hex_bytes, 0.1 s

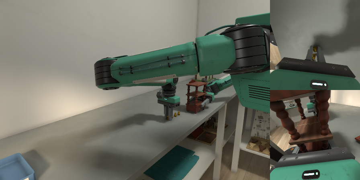R 354 327 985, -72 26 -64, -66 0 75, 72. L 166 359 858, 0 100 -1, -66 0 75, 15. Base. Camera 371, -1 23 97, 100 3 0

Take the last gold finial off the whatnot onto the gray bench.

8008008008008008007078048018008008008008EC800800800
